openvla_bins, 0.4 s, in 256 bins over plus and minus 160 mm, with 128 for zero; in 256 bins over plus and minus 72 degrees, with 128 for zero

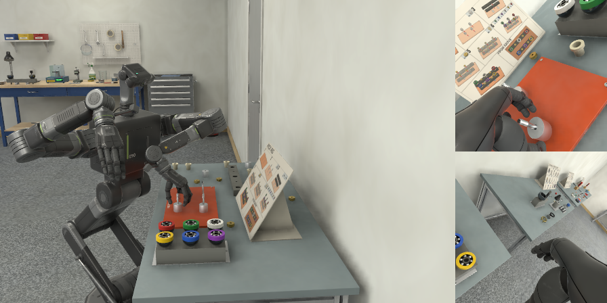R -338 57 1269, 1 96 27, 44 24 -87, 96, tips 15 -12 123, 21 106 124, 4 106 125, -13 107 122, -28 104 102. L -208 210 1728, 1 97 26, -97 -6 25, 48, tips 15 -15 124, 24 -79 126, 6 -78 126, -10 -41 65, -21 -39 59. Base. Camera 706, -1 -97 -26

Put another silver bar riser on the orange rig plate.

128 128 128 128 128 128 255 128 128 128 128 128 128 128 128 128 128 128 128 128 128 128 127 84 116 128 128 128 128 128 128 128 128 128 128 128 128 128 128 128 128 128 128 128 128 128 128
